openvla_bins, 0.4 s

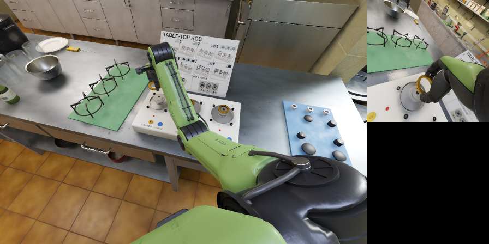R -130 -174 713, 0 58 81, -43 -73 53, 50, tips 14 14 124, 24 80 125, 6 79 125, -10 43 55. Base. Head -26 54. Camera 672, 0 -58 -81

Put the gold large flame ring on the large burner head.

131 134 141 128 130 131 94 128 128 128 128 128 128 128 128 128 128 128 128 128 128 128 128 128
